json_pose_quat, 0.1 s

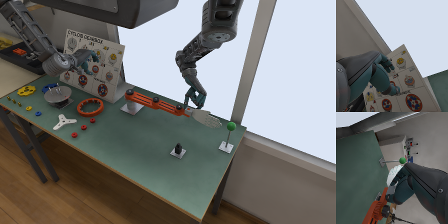R 302 -81 925, -68 0 -74, 1 -100 -1, 16, tips 14 25 124, 15 67 125, 7 45 62, -10 43 56. L 221 399 1019, 50 15 -85, -81 -25 -53, 52, tips 15 -14 124, 24 -81 126, 7 -80 125, -10 -40 66. Base. Camera -370 -406 1555, 63 41 -66, 55 -84 0
{"right": {"position": [0.302, -0.081, 0.925], "rotation": [0.004, -0.932, -0.007, 0.363], "gripper": 0.016, "thumb": [0.014, 0.025, 0.124], "index": [0.015, 0.067, 0.125], "middle": [0.007, 0.045, 0.062], "ring": [-0.010, 0.043, 0.056]}, "left": {"position": [0.221, 0.399, 1.019], "rotation": [0.220, -0.774, 0.571, -0.164], "gripper": 0.052, "thumb": [0.015, -0.014, 0.124], "index": [0.024, -0.081, 0.126], "middle": [0.007, -0.080, 0.125], "ring": [-0.010, -0.040, 0.066]}, "base": [0.000, 0.000, 0.000]}

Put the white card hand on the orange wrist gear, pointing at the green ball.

{"right": {"position": [0.302, -0.081, 0.927], "rotation": [0.002, -0.932, -0.011, 0.363], "gripper": 0.001, "thumb": [0.016, 0.039, 0.121], "index": [0.017, 0.053, 0.121]}, "left": {"position": [0.221, 0.399, 1.018], "thumb": [0.015, -0.013, 0.124], "middle": [0.006, -0.080, 0.125]}}
